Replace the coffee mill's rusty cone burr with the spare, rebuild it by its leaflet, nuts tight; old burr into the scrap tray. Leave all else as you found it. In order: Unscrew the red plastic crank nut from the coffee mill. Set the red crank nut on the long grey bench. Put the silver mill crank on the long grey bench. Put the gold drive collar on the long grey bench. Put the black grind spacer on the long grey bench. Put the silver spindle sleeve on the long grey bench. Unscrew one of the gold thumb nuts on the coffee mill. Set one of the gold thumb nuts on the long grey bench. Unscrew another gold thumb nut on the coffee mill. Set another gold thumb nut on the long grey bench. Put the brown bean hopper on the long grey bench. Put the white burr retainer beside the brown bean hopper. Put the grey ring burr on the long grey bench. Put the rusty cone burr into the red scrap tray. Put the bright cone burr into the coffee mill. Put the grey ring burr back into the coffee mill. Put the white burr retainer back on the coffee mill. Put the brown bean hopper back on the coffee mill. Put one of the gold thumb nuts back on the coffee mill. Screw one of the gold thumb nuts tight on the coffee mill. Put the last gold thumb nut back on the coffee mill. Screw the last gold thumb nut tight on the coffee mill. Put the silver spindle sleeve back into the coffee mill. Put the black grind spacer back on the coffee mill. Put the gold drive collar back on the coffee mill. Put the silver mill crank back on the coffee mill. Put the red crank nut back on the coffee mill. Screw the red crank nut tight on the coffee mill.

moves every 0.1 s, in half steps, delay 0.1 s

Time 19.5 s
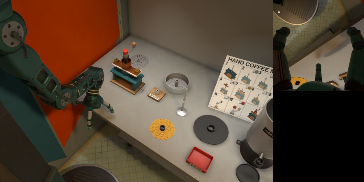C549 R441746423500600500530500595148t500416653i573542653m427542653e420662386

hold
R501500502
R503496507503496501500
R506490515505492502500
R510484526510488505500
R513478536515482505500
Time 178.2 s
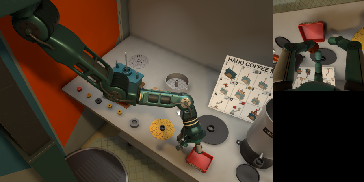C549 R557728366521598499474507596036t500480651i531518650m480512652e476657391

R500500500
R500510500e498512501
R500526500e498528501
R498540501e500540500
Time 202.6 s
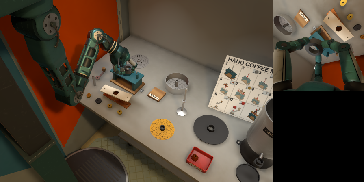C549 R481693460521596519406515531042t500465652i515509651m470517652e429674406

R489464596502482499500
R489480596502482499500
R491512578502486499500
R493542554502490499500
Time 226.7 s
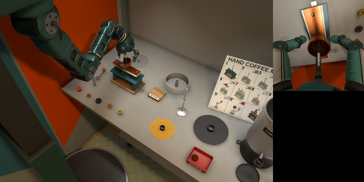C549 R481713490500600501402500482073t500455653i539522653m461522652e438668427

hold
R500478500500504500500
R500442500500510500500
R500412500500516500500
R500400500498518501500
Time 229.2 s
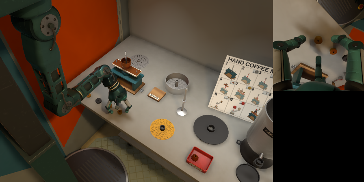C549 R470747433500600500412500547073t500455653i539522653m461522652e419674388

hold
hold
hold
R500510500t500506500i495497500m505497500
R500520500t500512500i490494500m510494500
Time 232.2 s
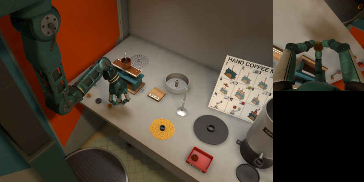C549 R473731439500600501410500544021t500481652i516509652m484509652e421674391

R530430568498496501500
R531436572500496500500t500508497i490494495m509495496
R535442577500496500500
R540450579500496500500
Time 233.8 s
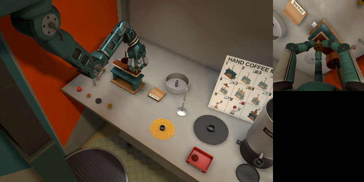C549 R495714478500600500407500537021t500481653i516509653m483510652e445665429

R497512499497500499500
R497514499
R500512500
hold
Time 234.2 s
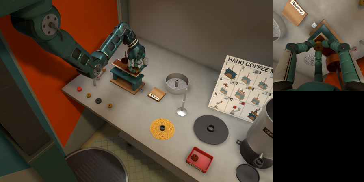C549 R495717478500600499407501537021t500481653i516509653m483510652e445665429

R500502500
hold
hold
R500500500500516500500
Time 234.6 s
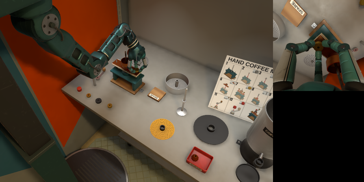C549 R495717478500600499407501537022t500481653i516509653m483510652e445665429

R500502500502532499500
R498504501502536499500
R498504501500534500500
R498502501500520500500
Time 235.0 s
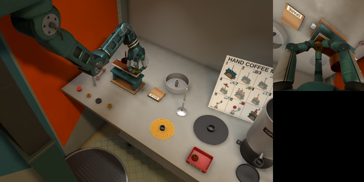C549 R495718478501600500419501559021t500481653i516509653m483510652e446663432

Rt500510495i489492494m510494494
Rt500511495i488492494m512493494
R498502501501500502500t500512494i486491493m513492493
Ri486491493
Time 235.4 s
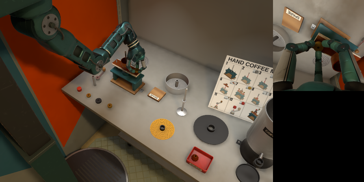C549 R495718478501600500421500561021t500481652i516509653m484510652e447663433

Ri487491493
Rt500509496i490493495m510494495
Rt500503499i497498499m503498499
Rt500499500i501500500m499500500
Rt500499500i501501500m499501500
Rt500499500i502501500m498501500
Rt500498500i502501500m498501500
R500500500t500496500i505503500m496502500
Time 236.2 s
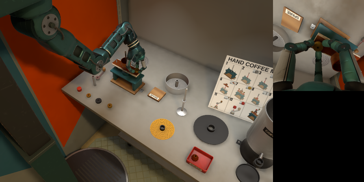C549 R495718478500600500421500561026t500478653i518510653m481511652e447663433

Rt500495499
Rt500497500
R502500499t500499500
R506500498
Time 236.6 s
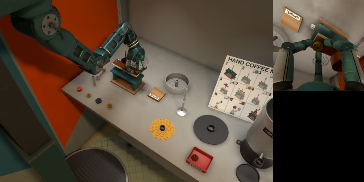C549 R495718478500600500421500561035t500474653i522513653m478513652e447663433

R527498492
R543498490
R522500502
R495500521i496498498
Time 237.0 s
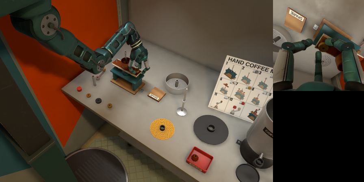C549 R500718477500600500421500561039t500474653i527515654m478513652e450662433

R489500538i494497498
R490498547i493496497
R480500537i490494497
R468500518i489494497
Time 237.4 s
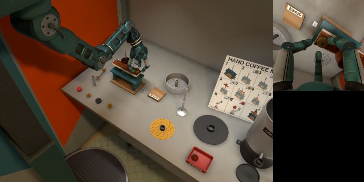C549 R498718484500600500421500561038t500474653i526515653m478513652e449659438

R470502488i497498499
R479500467i501501501
R473502461t500502499i503502501
R463502465t500506498
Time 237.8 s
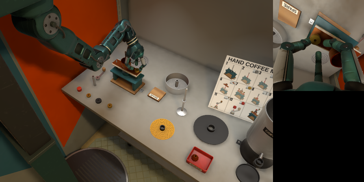C549 R493718481501600501421500561037t500468654i520512652m478513652e445663433

R475500469t500509498
R501500468t500508498
R525502482t500502499
R537502497t500499500
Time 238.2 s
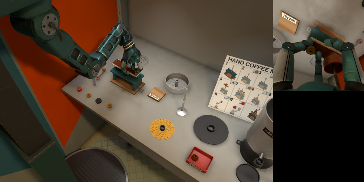C549 R490718474500600501421500561034t500476652i522513652m477513652e444666428

R546500491t500498501
R545502483
R537502497m508496498
R527500520m508495498
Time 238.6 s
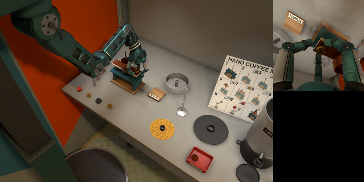C549 R499719474500600501421500561038t500474653i522513652m474515653e448664430

R504498533m503498499
R483498534m499500500
R482498543
R492500548i495497499
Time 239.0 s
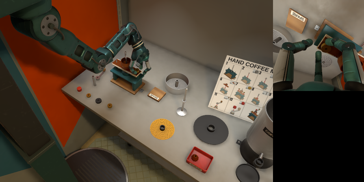C549 R499718479500600500421500561038t500474653i527516654m478512652e449661435

R484500536i492496498
R470500516i492495498
R470500488i497498499
R479498467i501500500
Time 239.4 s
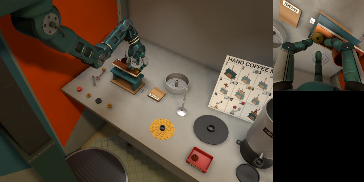C549 R494719485501600501421500561034t500474653i521512652m478513652e447661437

R473502461
R462502467t500506498
R475500469t500508497
R501500468t500509497
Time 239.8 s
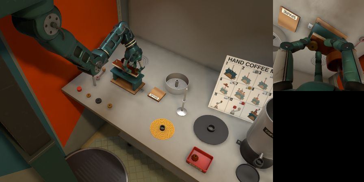C549 R490718478501600501421500561037t500471653i522513652m478513652e443665430

R525502480t500503499
R539502496t500499500
R547500493t500498501
R545502483m505497499
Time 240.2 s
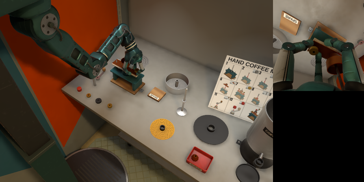C549 R494718475500600501420500561038t500475652i522513652m473516654e446665429

R537502497m508496498
R526500518m508495498
R504498533m503498499
R484498536m499500500
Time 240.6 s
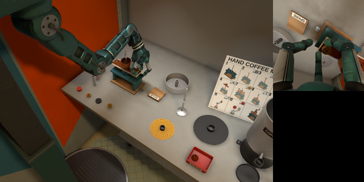C549 R501719476500600500421500561034t500474652i523513652m479512652e450662433

R483498545
R492500548i495497499
R483500534i492495498
R471500513i492495498
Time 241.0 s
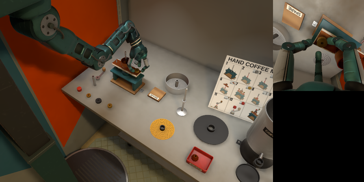C549 R498718484500600500421500561037t500474652i526515653m478513652e449659438

R472500487i497498499
R477500468i501500500
R471502462
R462502467t500506498
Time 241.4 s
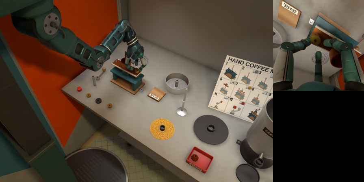C549 R493718481501600501421500561038t500468654i521512652m478513652e445663433

R478500470t500508497
R501500470t500509497
R525502480t500502499
R537502497t500499501
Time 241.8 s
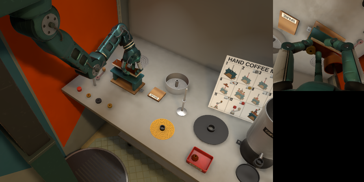C549 R490718475501600501421500561034t500476651i522513652m478513652e444666428

R546500491
R545500483m505497499
R537500497
R528500517m508495498
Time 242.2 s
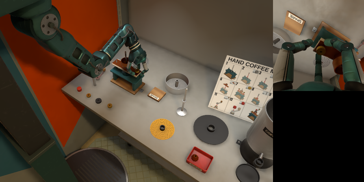C549 R499719474500600501421500561037t500475652i522513652m474515653e448664430

R506498532m503498499
R484500536m500500499
R483500545m499501500
R490498548i495497499
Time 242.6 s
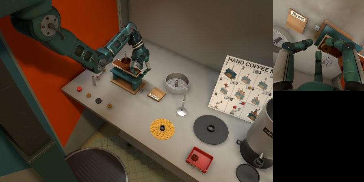C549 R499719479500600500421500561038t500475652i528516654m479512652e450661436

R483500534i492495498
R470502516i491495498
R472500487i497499499
R479498467i501500500
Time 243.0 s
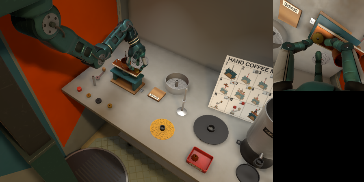C549 R494719485501600500421500561034t500474653i521512652m478513652e447661437

R473500461
R462502467
R475502469t500508497
R501500468t500508497
